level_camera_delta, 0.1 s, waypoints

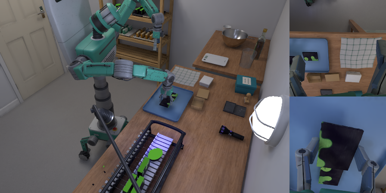R 144 991 1136, 0 100 0, -88 0 47, 64. L 87 751 1514, 0 100 0, 26 0 97, 116. Base. Camera 1925, 0 64 77, 100 1 0

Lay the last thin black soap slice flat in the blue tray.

R500532503500501500493 L500500499500500500500 B500500500
